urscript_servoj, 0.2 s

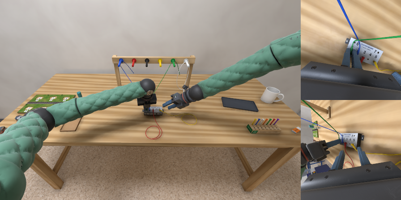R joints 112 18 -146 98 -144 -17 -60, 802 36 82, 11 73 -67, 42 -65 -64, 40. L joints 59 39 -68 105 51 -94 78, 798 167 47, 26 10 -96, 35 -94 0, 7. Torso joints 675. Camera 149 17 646, 77 15 -62, 19 -98 0
servoj([1.9594, 0.3177, -2.5513, 1.7141, -2.5204, -0.2958, -1.0493]) # right
rq_move(161) # right
servoj([1.0257, 0.6863, -1.1843, 1.8345, 0.8898, -1.6363, 1.3683]) # left
rq_move(239) # left
set_torso([0.675])

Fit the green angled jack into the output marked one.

servoj([1.9595, 0.3166, -2.5522, 1.7125, -2.5203, -0.2975, -1.0481]) # right
servoj([1.0161, 0.6840, -1.1898, 1.8269, 0.8825, -1.6277, 1.3669]) # left
rq_move(255) # left
